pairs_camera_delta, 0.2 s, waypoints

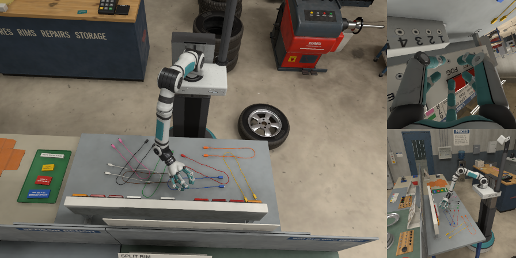R -36 311 1437, 57 82 6, 53 -30 -79, 49, tips 0 -33 147, 31 -10 146, 19 26 147, -19 26 147, -31 -10 146. Base. Camera 2393, 4 -54 -84

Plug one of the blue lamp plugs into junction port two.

position x=+42 y=-4 z=+10 rotation rx=+5.2 ry=+2.4 rz=-6.7 grip=+1 index index_x=+0 index_y=+0 index_z=+0 middle middle_x=+0 middle_y=+0 middle_z=+0 ring ring_x=-1 ring_y=+1 ring_z=+0 little little_x=+0 little_y=+0 little_z=+0 | base forward=+0 left=+0 turn_left=+0.0
